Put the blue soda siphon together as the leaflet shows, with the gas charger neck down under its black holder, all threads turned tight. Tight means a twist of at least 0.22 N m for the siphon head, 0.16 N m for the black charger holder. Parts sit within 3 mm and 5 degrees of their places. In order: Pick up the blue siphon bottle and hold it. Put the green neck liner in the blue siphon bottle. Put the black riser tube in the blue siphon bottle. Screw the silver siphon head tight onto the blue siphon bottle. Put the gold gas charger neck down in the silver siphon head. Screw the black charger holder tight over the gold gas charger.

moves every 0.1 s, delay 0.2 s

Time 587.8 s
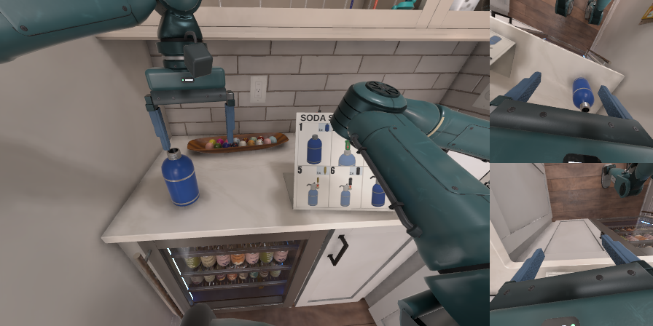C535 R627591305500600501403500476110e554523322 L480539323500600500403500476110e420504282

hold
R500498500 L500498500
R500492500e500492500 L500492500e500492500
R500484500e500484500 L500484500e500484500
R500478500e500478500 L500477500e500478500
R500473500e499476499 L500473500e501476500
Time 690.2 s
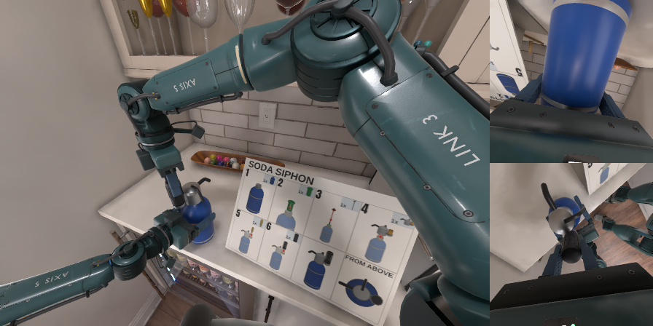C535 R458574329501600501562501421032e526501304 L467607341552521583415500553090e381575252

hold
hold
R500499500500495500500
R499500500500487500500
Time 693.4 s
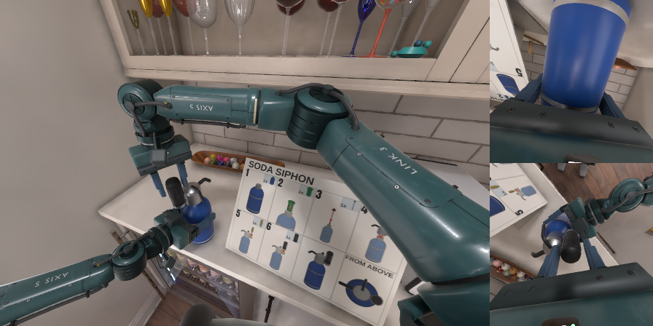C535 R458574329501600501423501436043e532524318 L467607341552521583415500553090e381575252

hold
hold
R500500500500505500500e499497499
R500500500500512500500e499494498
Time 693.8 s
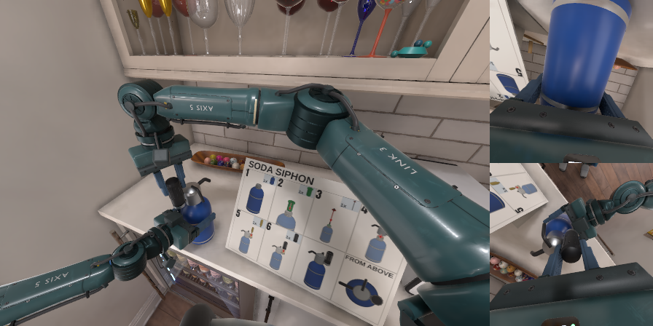C535 R458574329501600501425501434032e532524318 L467607341551521583415500553090e381575252

R500500500500525500500
R499500499500540500500
R499500499500551500500
R499500499500555500500
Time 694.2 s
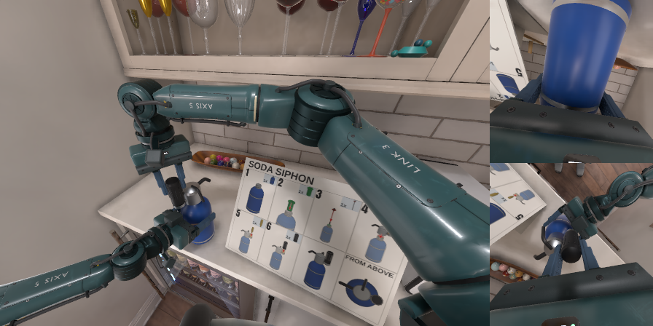C535 R458574329501600501414501449032e532523317 L467607341551521583415500553090e381575252

R500500499500556500500
R500500499500556500500
R499500499500556500500
R499500500500556500500
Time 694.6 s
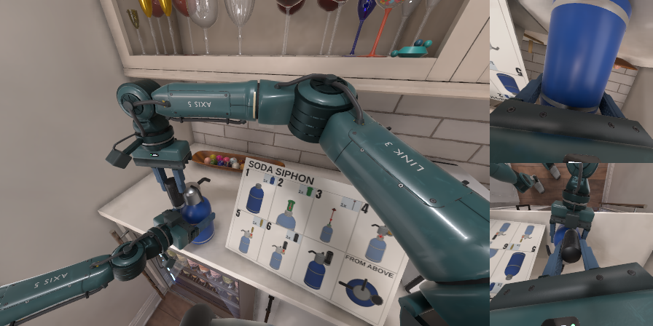C535 R458574329501600501403501524032e531520316 L467607341552520583415500553090e381575252

R499500500500557500500e499489495
R499500500500557501500
R499501499501556500500
R499501499501556500500
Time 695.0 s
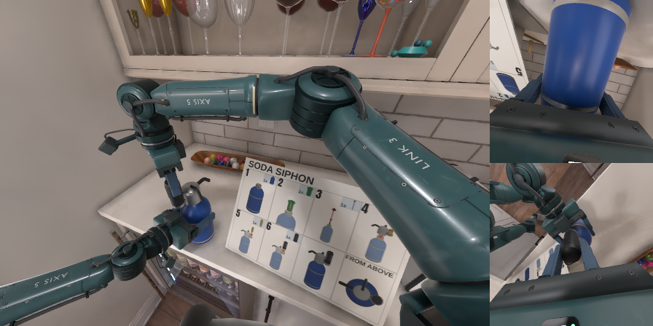C535 R458574329502600501451500587032e531517315 L467607341552520583415501553090e381575252

R499501500500556500500
R499501501500557500500
R499501500501557500500
R499501500501556500500e496488492
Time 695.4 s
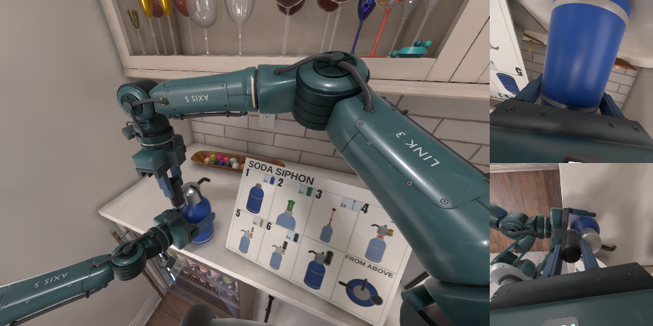C535 R458574328501600501530499596032e531513313 L467607341552520583415501553090e381575252

R499501501501556500500
R499501501500557500500
R499501501500556500500
R499501501501556500500
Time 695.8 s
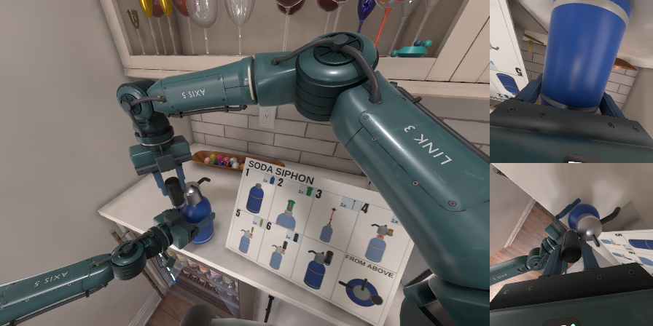C535 R458574328501600501590499544032e530509310 L467607341552521583415501553090e381575252

R500501501501556500500
R500501501500555500500e493488489
R500501501500546500500
R500502501500534499500
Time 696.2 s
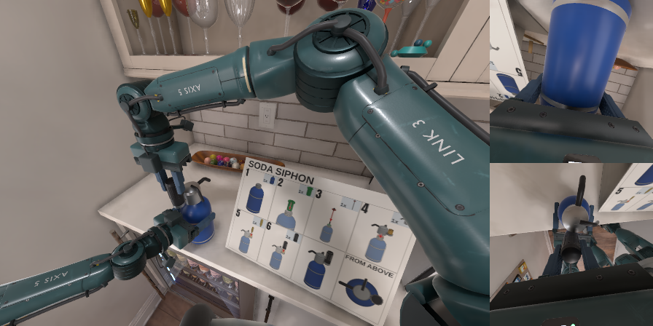C535 R458574328501600501593500464032e528505307 L467607341552521583415500553090e381575252

R500501501500520499500
R500501501500509499500
hold
hold
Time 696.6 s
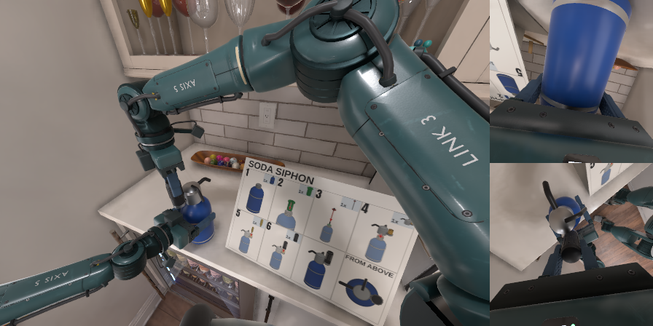C535 R458574328501600501564500423032e526501304 L467607341552521583415500553090e381575252

R500501500500499500512
hold
hold
R500500500500500499500
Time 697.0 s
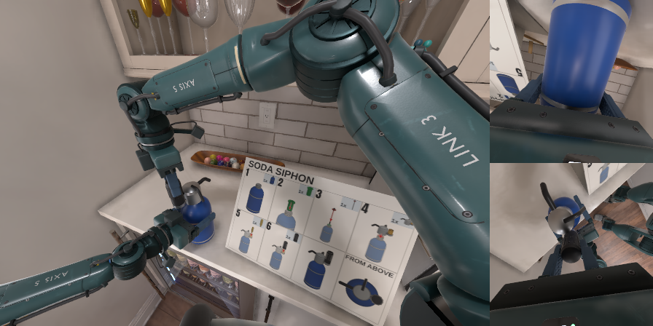C535 R458574328501600501562500421035e526501304 L467607341552521583415500553090e381575252

R501500500500499499500
R501499500500492500500
R501498501500482500500
R500498500500467500500
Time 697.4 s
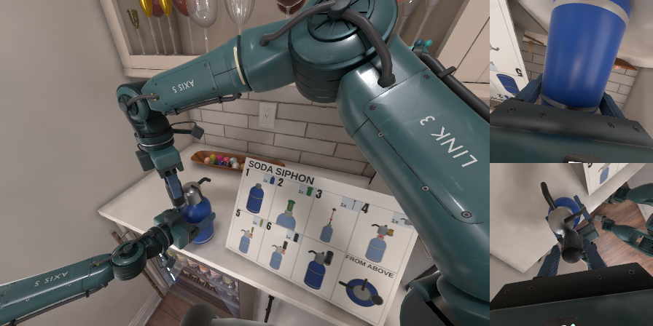C535 R458574328501600501562500422044e526501304 L467607341552521583415500553090e381574252

R500498500499454500500
R500499500499446500500
R500499501500444500500
R500500500500444500500
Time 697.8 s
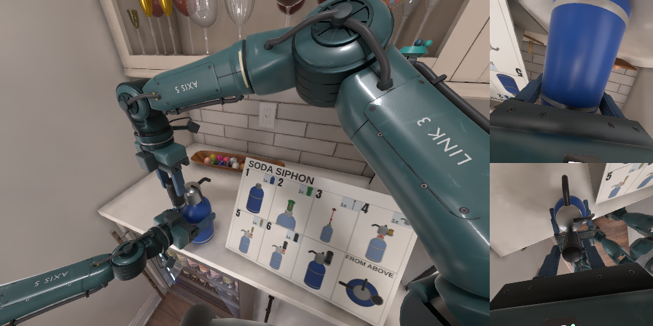C535 R458573328501600501590499456044e528504306 L467607341552521583415500553090e381574252

R500500500500444500500
R500500500499444500500e503508506
R500500500499444500500
R500500500500444500500
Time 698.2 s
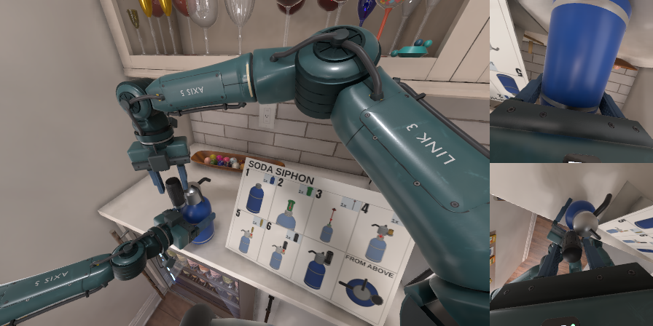C535 R458573329501600501594498535044e530509310 L467607341552521583415500553090e381574252

R500500500500444501500
R500500500500444500500
R500500500500443500500
R500500500499443500500
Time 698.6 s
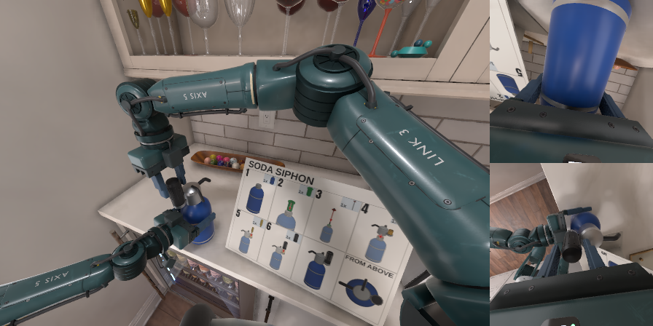C535 R458573329501600501539499592044e531513313 L467607341552521583415500553090e381575252

R500500500499444500500
R500500500500444500500e500507503
R500500500500444500500
R500500500500444500500
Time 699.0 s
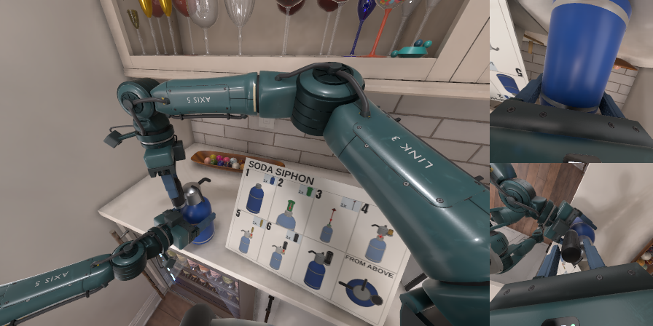C535 R458573329501600501459500591044e531517315 L467607341552521583415500553090e381575252

R500500501500444500500
R500500500500444500500
R500499500500443500500e500505502
R500500500500444500500
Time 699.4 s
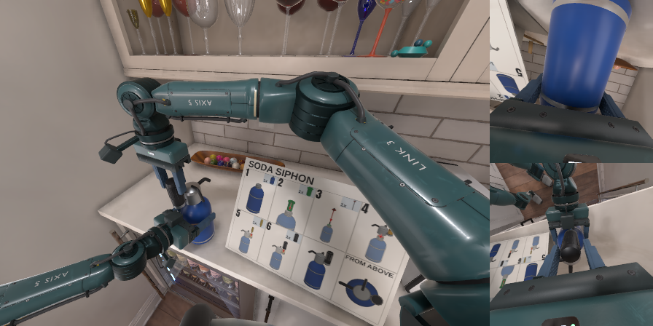C535 R458573329501600501406500533044e532520316 L467607341552521583415500553090e381575252

R500500500500448499500
R500501500500460499500
R500500500500473500477
R500500500500486500500
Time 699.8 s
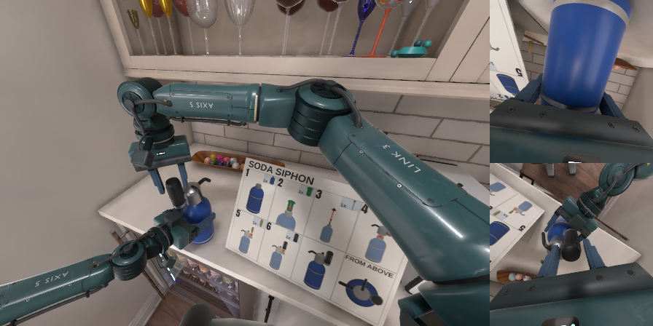C535 R458573329501600501411502455044e532523317 L467607341552521583415500553090e381575252

hold
hold
R500500500500502500500
R500500500500509500500
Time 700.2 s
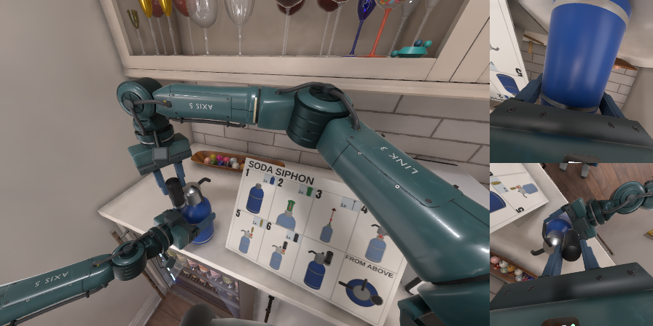C535 R458573329501600501425502434033e532524318 L467607341551521583415500553090e381575252

R500500500500518500500
R500500500500533500500
R500500500500546500500e500491497
R500500499500553500500
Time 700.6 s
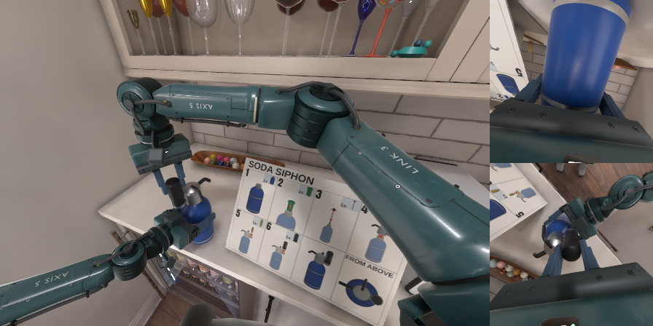C535 R458573329501600501417502444032e532524317 L467607341551521583415500553090e381575252

R499500499500555500500
R499500499500555500500
R499500500500556500500
R499500500500557501500
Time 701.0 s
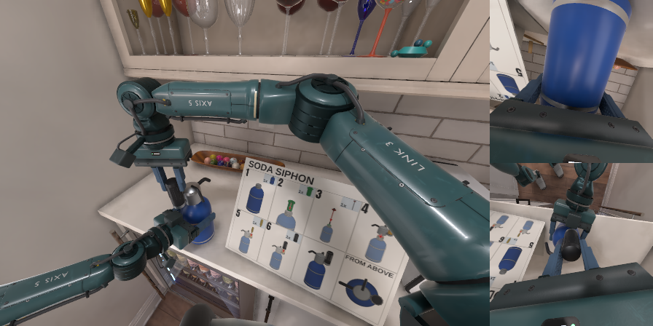C535 R458573329501600501401501513032e532520316 L467607341552521583415500553090e381575252

R500500500500556501500
R499501500501556501500
R499501500501556500500e499489495
R499501500501556500500
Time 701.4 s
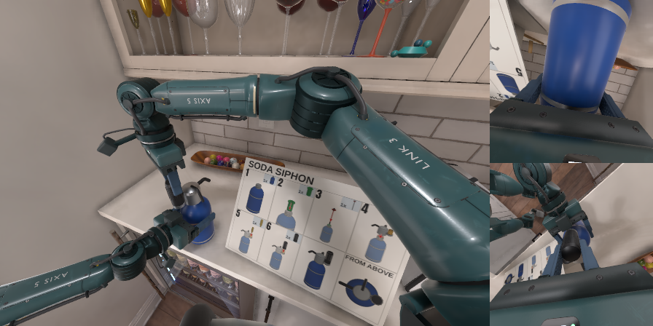C535 R459573329501600501442500581032e531518315 L467607341552521583415500553090e381575252

R499501501501556500500
R499501501501556500500
R499501501501556500500
R499501501501556500500
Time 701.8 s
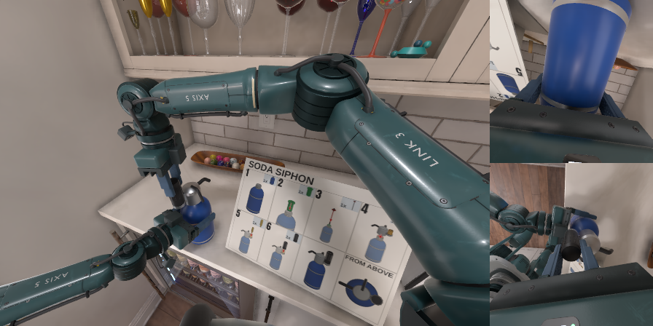C535 R459574328501600501518499598032e531514314 L467607341552521583415501553090e381575252

R500501501501556500500e497488492
R500501501501556500500
R500501501501555499500
R499501501501553499500
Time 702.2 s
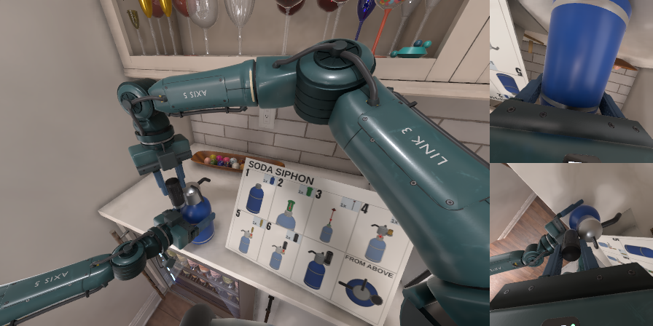C535 R458573328501600500584499554032e530510311 L467607341552521583415501553090e381575252

R500501501501548499500
R500501501501538499500
R500501501500528499500
R500501501500523499500
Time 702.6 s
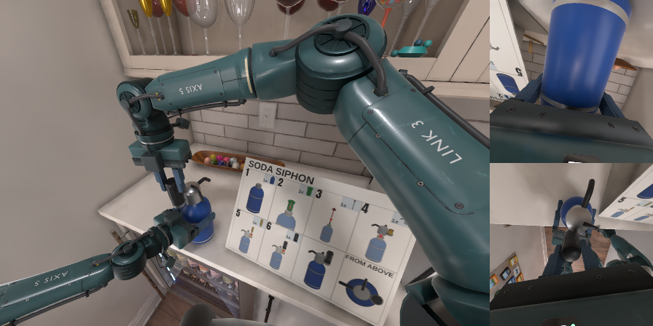C535 R458573328501600501598500481032e529506308 L467607341552521583415501553090e381575252

R501502501500521499500
R501502501500519499500
R501501501500517499500
R500501501500511499500
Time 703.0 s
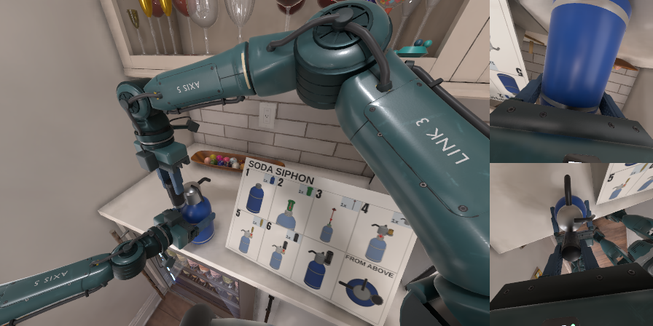C535 R458573328501600501585500448032e528504307 L467607341552521583415500553090e381574252

hold
hold
R500501500500501500500
hold
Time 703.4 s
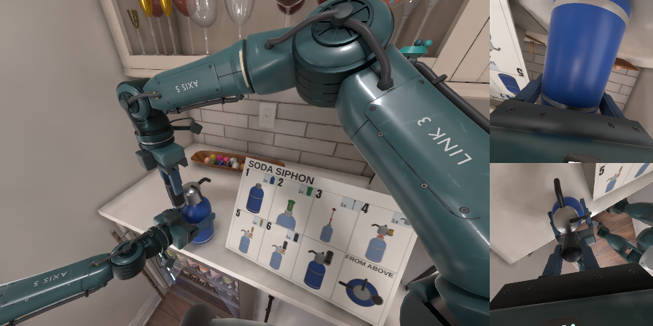C535 R458573329501600501577500436032e527503306 L467607341553521582416500554090e381575252

hold
R499501500500501500514 L500501501500498500520
hold
R500501500
hold
R501499500
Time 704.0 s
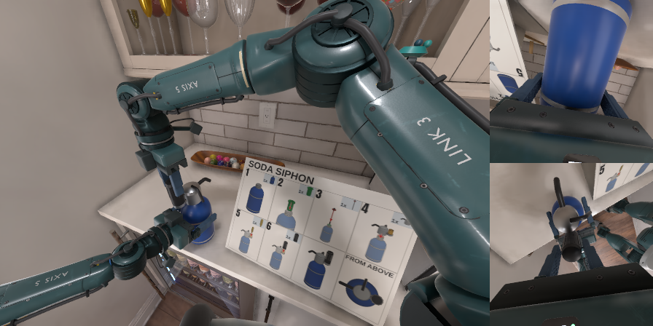C535 R458573329501600501577500436046e527503306 L467607341552521583415500553103e381575252

R500492500
R500484500500500500540 L499500499
R500475500500500500540 L496499494
R502469498500500500540 L491499487
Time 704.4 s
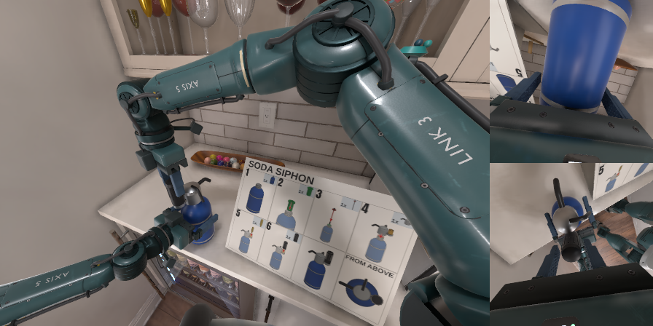C535 R458572328501600501576500435046e528503306 L467607341551521583415500552110e381575252

R508469492500500500540e509482491 L486499478
R516472486500500500540 L482498471
R525474480500500500534 L479495467
R529474477 L479493466
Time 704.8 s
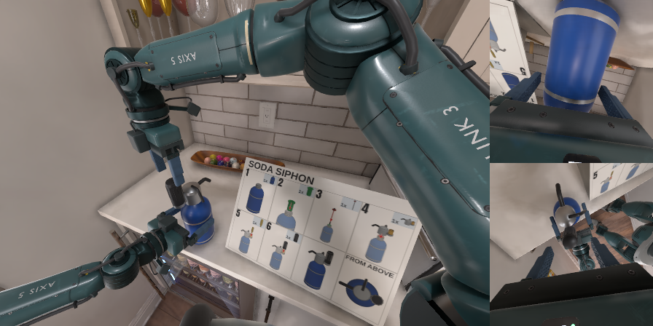C535 R460561327501600501576500435076e530498303 L464607335551521583415500552110e379574247

R523479481 L479490466
R515486488500500499500 L480489468e488479463
R507494494 L484491475
L489493484
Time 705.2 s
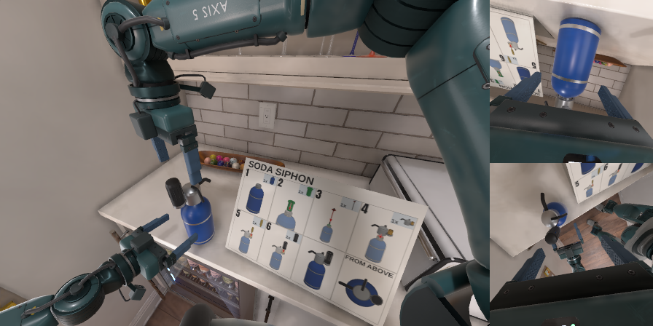C535 R470551319500600501576501435110e541489299 L455604321551521583415500552110e372569230

L495496492
R500500501
hold
L500501500
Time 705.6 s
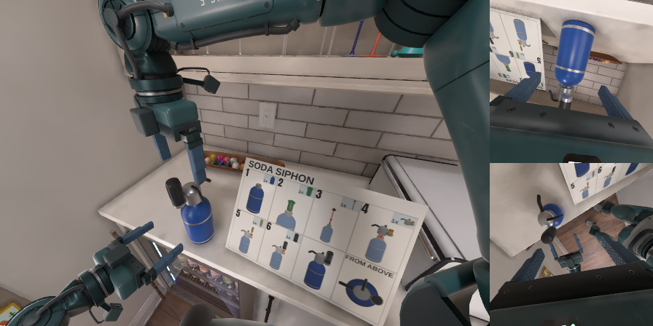C535 R472549317501600501576500435110e543488298 L450601313551521583415500552110e370563221

hold
hold
hold
hold
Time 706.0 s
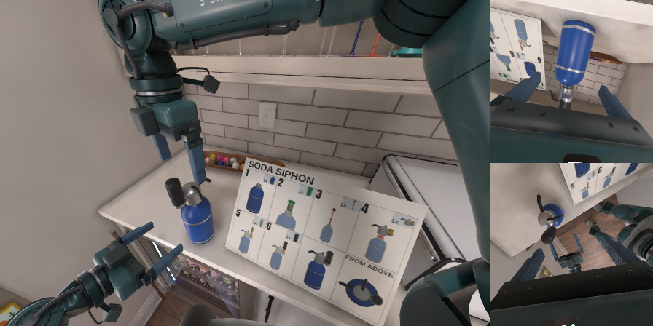C535 R472549317501600501576500435110e543488298 L450601313551521583415500552110e370563221

hold
hold
hold
hold
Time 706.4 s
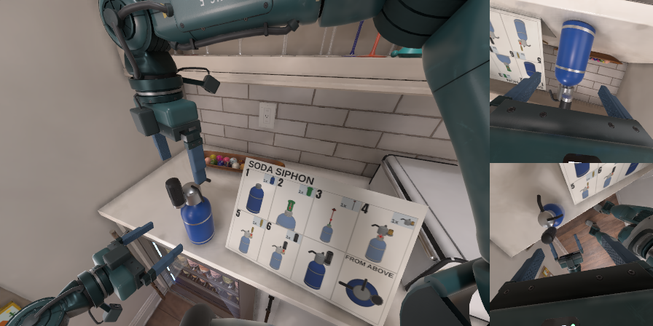C535 R472549317501600501576500435110e543488298 L450601313551521583415500552110e370563221

hold
hold
hold
hold
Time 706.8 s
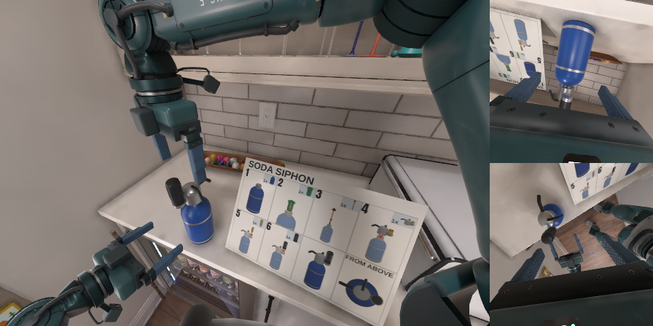C535 R472549317501600501576500435110e543488298 L450601313551521583415500552110e370563221

done
